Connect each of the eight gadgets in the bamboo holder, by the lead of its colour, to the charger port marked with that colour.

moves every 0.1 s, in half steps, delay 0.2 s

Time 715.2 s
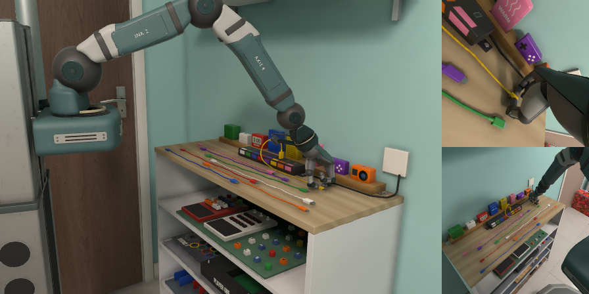C515 R575597502501597476590510542002t518535607i518560608m506543574e493475493

Rt501502498i501497498m500500498
Rt501506496i501496497m500500497
Rt501506497m500500497
Rt500507498i501494498m500500497
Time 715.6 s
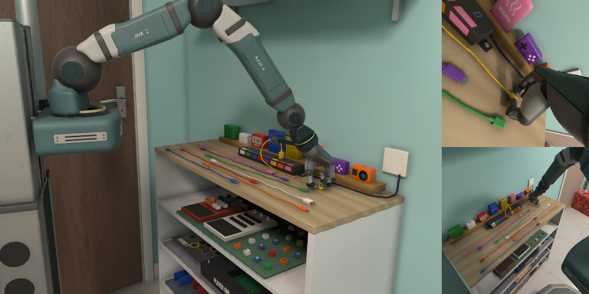C515 R575597502501597476590510542002t518534606i519558607m506543573e493475493

Rm500500497
Rm500500497
Rt500506497m500500497
Rm500500497
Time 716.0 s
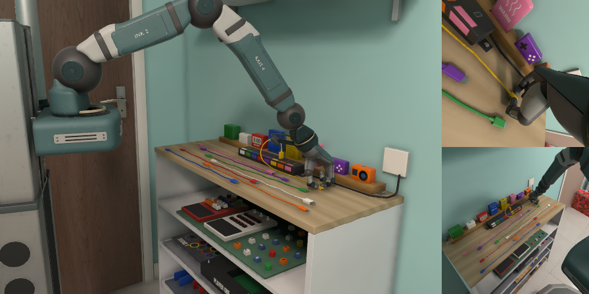C515 R575597502501597476590510542001t518535606i519558607m506543569e493475493

R498498500
R498490500m500500497
R500482498t500505498m500500497
R500480498t500503499i500497498
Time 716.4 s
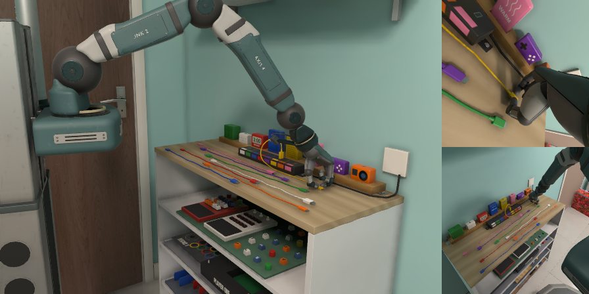C515 R575596502501597476590510542001t518535606i519558608m507543566e492475493

R500488500t500502499m500501499
Ri500498499
Rm500501501
Rt500503499i501497499
